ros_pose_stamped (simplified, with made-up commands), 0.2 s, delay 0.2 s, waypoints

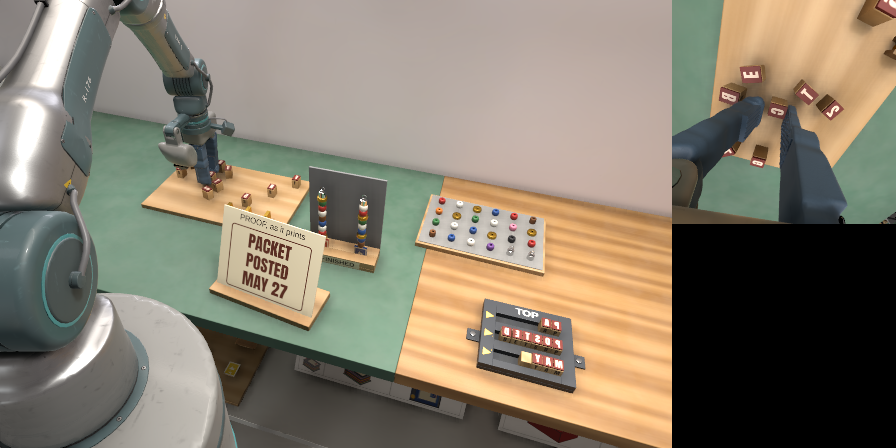R 678 19 31, -1 1 -100, -97 23 1, 26. Base. Camera -249 -298 686, 76 0 -65, 2 -100 2
pose: {position: {x: 0.6782, y: 0.0193, z: 0.0312}, orientation: {x: 0.622, y: -0.783, z: -0.004, w: 0.000}}
gripper: {position: 0.0261}
base: {forward: 0.0000, left: 0.0000, turn_left: 0.000}

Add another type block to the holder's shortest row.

pose: {position: {x: 0.6782, y: 0.0193, z: 0.0314}, orientation: {x: 0.625, y: -0.781, z: -0.003, w: 0.000}}
gripper: {position: 0.0151}
base: {forward: 0.0004, left: -0.0006, turn_left: 0.000}
